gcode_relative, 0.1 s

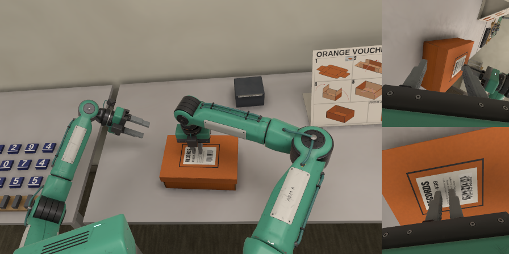R 604 -192 123, 0 -1 -100, -22 -97 1, 13. L 730 -3 138, -17 -83 -53, -11 -52 85, 66. Base. Camera -92 -222 1070, 65 3 -76, -11 -98 -14

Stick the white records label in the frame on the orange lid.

T1 G91 G1 X0.5 Y0.5 Z-3.2 A0.0 B0.0 C0.0 S48.0
